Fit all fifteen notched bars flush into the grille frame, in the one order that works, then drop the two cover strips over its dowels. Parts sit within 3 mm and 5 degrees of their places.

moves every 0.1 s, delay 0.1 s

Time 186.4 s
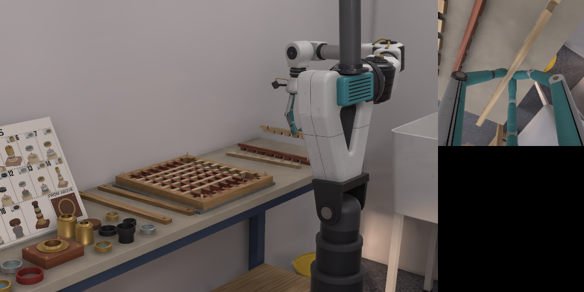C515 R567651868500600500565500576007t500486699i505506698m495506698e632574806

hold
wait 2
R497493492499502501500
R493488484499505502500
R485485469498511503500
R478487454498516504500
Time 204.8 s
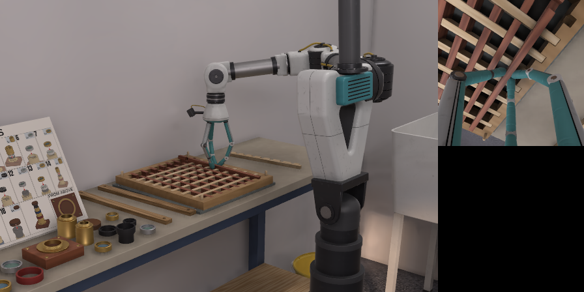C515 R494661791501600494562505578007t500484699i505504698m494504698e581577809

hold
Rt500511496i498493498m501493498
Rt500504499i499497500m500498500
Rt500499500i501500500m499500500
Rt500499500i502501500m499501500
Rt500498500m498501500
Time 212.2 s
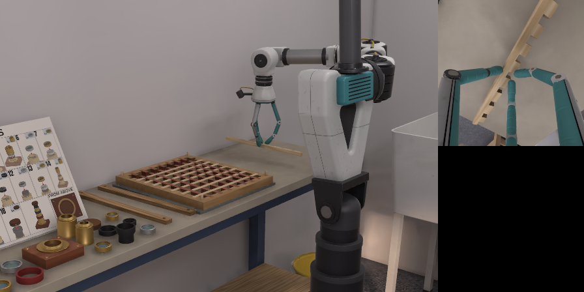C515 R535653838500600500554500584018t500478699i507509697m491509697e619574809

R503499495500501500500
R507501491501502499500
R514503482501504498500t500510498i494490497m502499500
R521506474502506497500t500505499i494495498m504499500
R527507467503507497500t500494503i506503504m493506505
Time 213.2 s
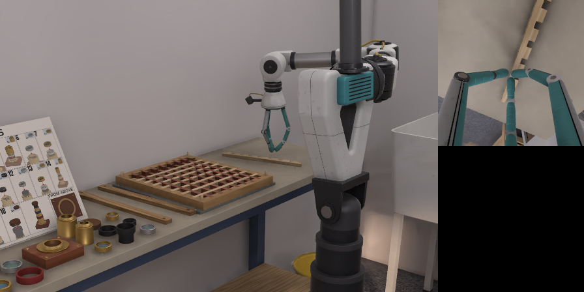C515 R544656828504600503561495579003t500490700i505503700m493504700e627575807

Rt500501500i502502500m499501500
R499499500t500493499i507505499m493504499
R498500501500499500500t500488499i512507499m489507499
R495501505500497501500t500484500i515508500m486508500
R492502508500495501500t500487500i512507500m488507500
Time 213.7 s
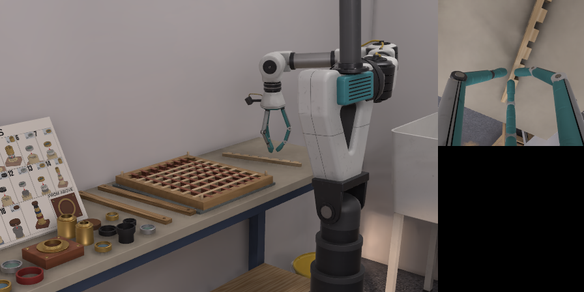C515 R543657829504600502560496580032t500477700i519511699m481511700e627575807

R488504512499493502500
R485505515499492502500i503502500
R484506517499491502500
R484506518499491502500
R485506517499491502500
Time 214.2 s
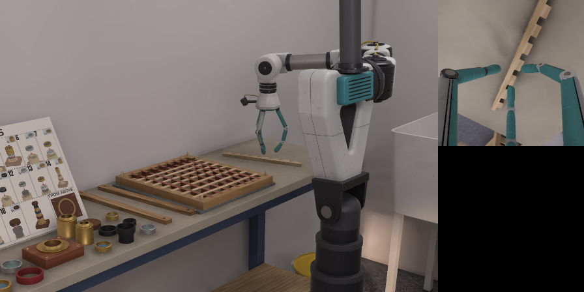C515 R538659834502600501552498586042t500472699i524514699m476514699e622576808

R485505515499491501500
R488504512500493501500
R491502509500495501500
R495505505
R498509502
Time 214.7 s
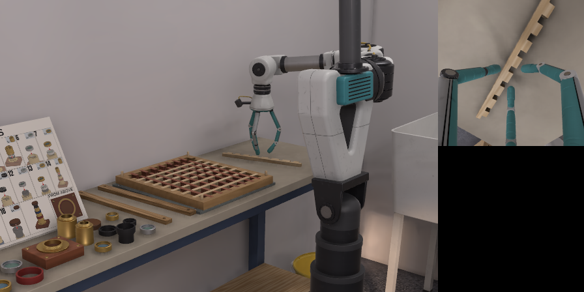C515 R533661839500600500544500590042t500472699i524514699m476514699e616577809

R499513500
R500513499
R500511498
R500509498
R500506498
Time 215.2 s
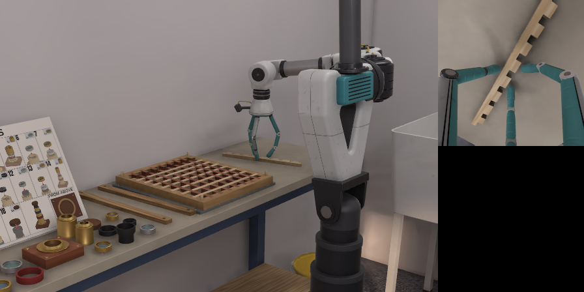C515 R533666840500600500543500590042t500472699i524514699m476514699e616579809

R500504498
hold
hold
Ri499500500m501500500
Rt500504500i496498500m504498500
hold
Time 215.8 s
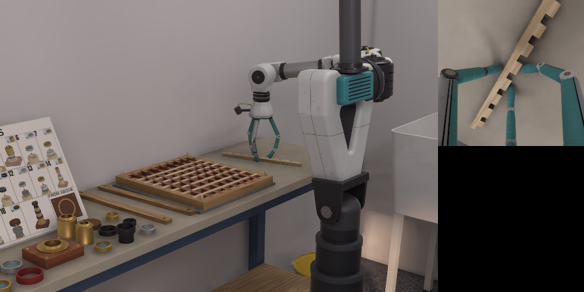C515 R533668840500600500543500590038t500475699i521513699m478513699e616580810

Rt500504500i496497500m504498500
Rt500504500i496497500m504498500
Rt500504500m504498500
Rt500499500i501500500m504497500
Ri501500500m504497500
Rm504497500
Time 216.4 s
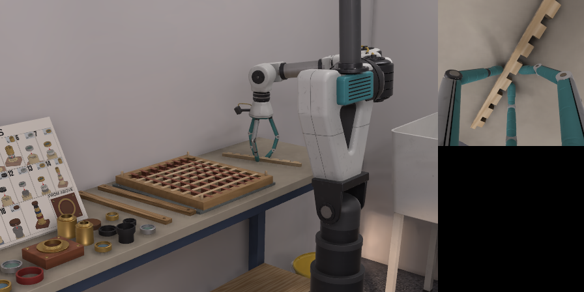C515 R533668840500600500543500590032t500475700i520511700m484510700e616580810

R500499499m504497500
Rm504496500
Rm501499500
Rt500505499i494497499m505496498
Rt500510498i489494497m510493496
Rt500512496i486492495m513491494
Rt500512496i492493496m510491495
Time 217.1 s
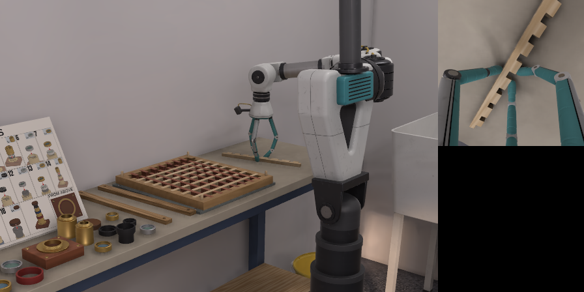C515 R533668840500600500543500590021t500476699i511509698m491509698e616580810

R500497499t500514496i496493498m507490497
R502496497t500512497i494493498m508491497
R505496494500501500500
R511497487500503500500
R518498481500505500500
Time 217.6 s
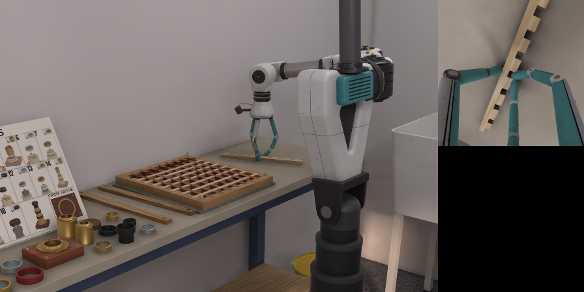C515 R534667839500600500544500590014t500477699i505505696m495510697e617579809

R526498474500508500500
R531498469500510500500
R535498465500511500500
R536499464500511500500
R536499463500511500500
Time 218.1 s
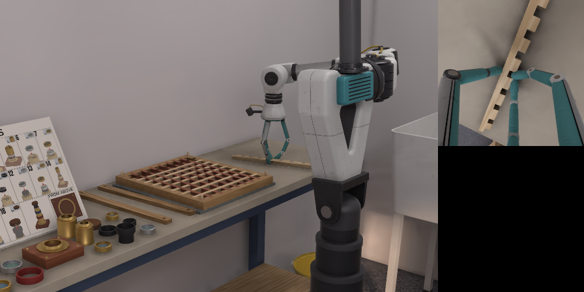C515 R545667828500600501555500584014t500477699i505505696m495510697e631579806

R536499463500511500500
R536498463499511500500
R536498463499511500500
R535498465499511499500
R532499468499510499500
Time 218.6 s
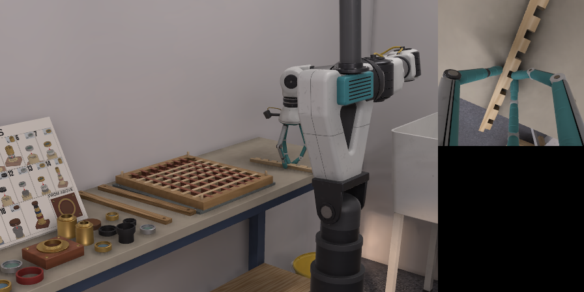C515 R561667813500600500568500573014t500477699i505505696m495510697e646579799

R525499474500508499500
R518499480500506500500
R511499487
R506500493t500511497i499498499m505491497
Rt500505499i500499500m502496499
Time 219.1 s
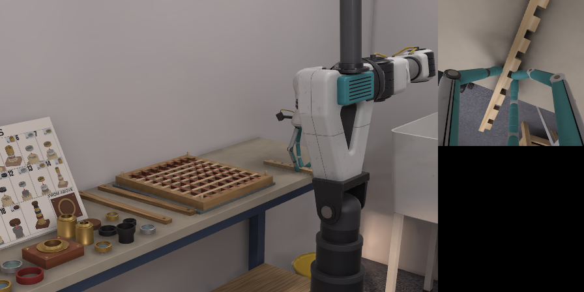C515 R567667807500600501573500569015t500477699i505505696m496510697e653578795

Rt500499500i501500500m499500500
Rm499500500
Rt500498500i502501500m498500500
Rt500498500i503501500m498501500
Rt500497500i504502500m496502500
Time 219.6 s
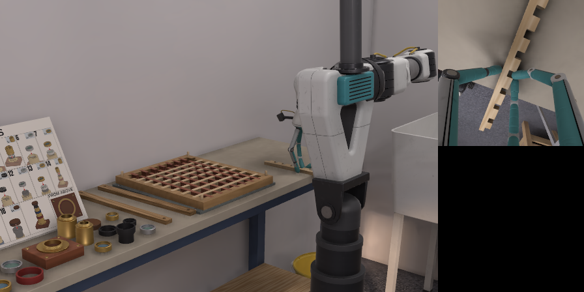C515 R567668807500600500573500569019t500474699i507506696m494512697e654578795

Rt500494500i513507502m486504501
Rt500496500i514507503m485502501
Rt500499500i511505503m488501501
Rt500502500i506502502m495500501
R500496499t500503500m498500501
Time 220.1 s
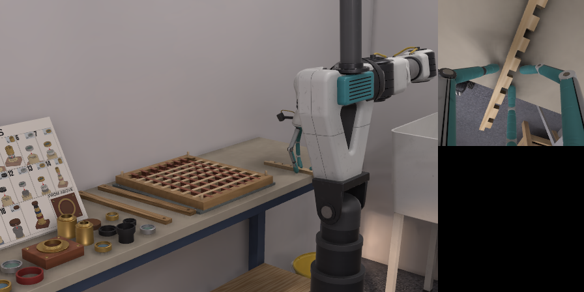C515 R567668807500600500573500569042t500470699i522513699m478514699e654578795

R500492498
R500485498
R500480498
R502481496
R506486493
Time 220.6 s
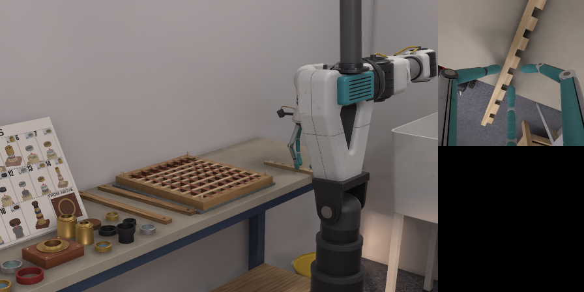C515 R567663806500600500572500569042t500472699i523513699m477514699e654578794

R513492485
R521495476
R530496466
R537495459
R540495457e542501463
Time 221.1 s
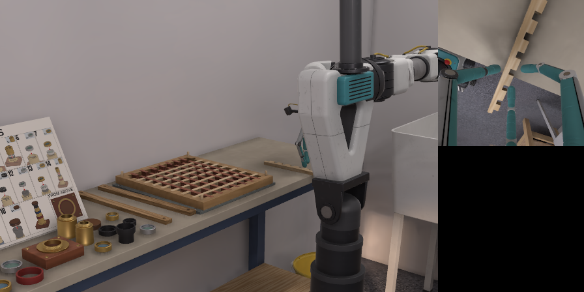C515 R575661798500600501573500569042t500472699i523513699m477514699e663577788

R538496459e540503461
R530496466e532505466
R522497475
R513498484
hold
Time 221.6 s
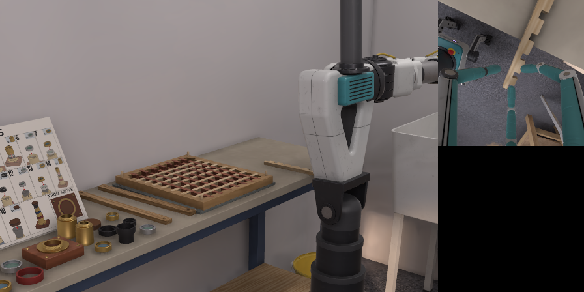C515 R587660786500600501572500569042t500472699i523513699m477514699e675578776

hold
hold
hold
R501499500500498500500
R502499502500496500500
R504500506500492500500
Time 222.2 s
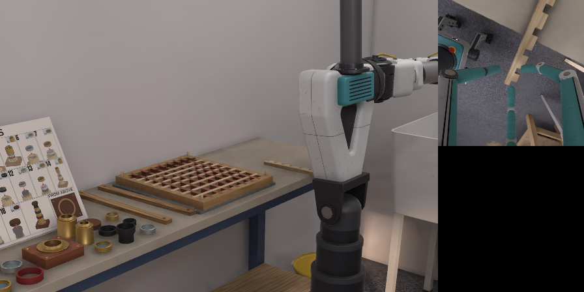C515 R588660785500600500571500571042t500472699i523513699m477514699e675578775

R505501510500489500500
R505501510500489500500
R504501507500491500500
R503505504
R501510501
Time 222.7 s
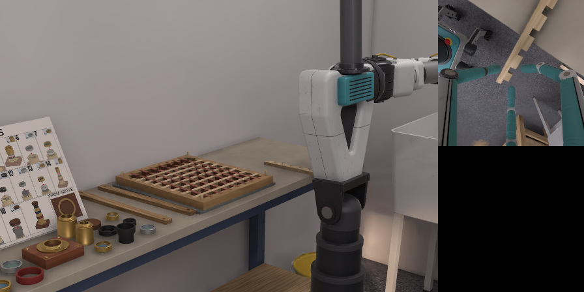C515 R590661789500600500562500578042t500472699i523513699m477514699e676577774

R501514500
R500516499
R500515498
R500513498
R500508498
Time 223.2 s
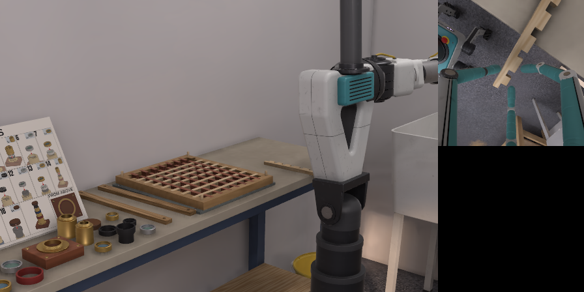C515 R590667789500600500562500579042t500472699i523513699m477514699e676577775

R500505499t500501500i498499500m502498500
Rt500504500i496498500m504497500
hold
Rt500504500i496498500m504497500
Rt500504500i496498500m504497500
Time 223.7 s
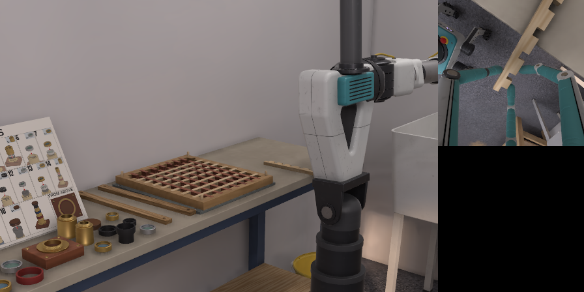C515 R590668789500600500562500579033t500476699i519511699m481512699e675577775

Rt500499500i496497500m504497500
Ri501500500m504497500
Rm505497500
Rt500505499i495497498m504497498
Rt500510498i489493497m508495497
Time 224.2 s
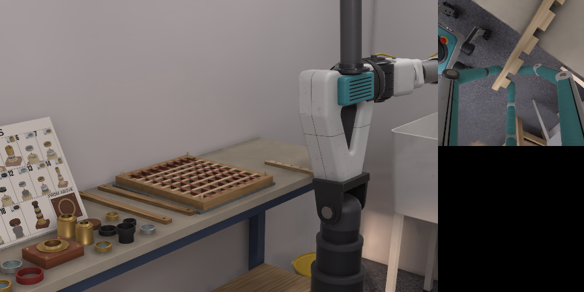C515 R590668789500600500562500579029t500475699i517510699m486509700e675577775

Rt500513497i485491495m511492495
R501498499498500501500i491492497m509492496
R502498499496500503500t500514497i495492498m506491497
R504498500492500506500t500512497i498492499m504491498
R506499501488500509500m503490498e516504479
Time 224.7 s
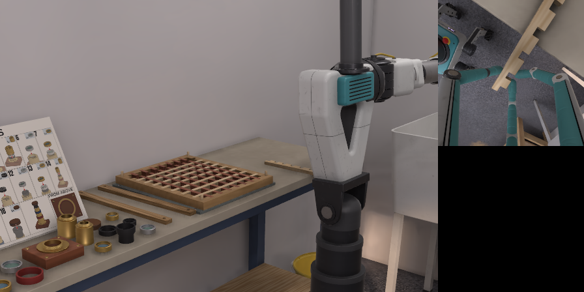C515 R590668789498600496562504579020t500476699i509509698m491508698e677577774

R508499502484500513500i498491498
R509500504481500515500
R509501505479500517500i499491498m502489497
R508502506478500517500
R507502506478501518500
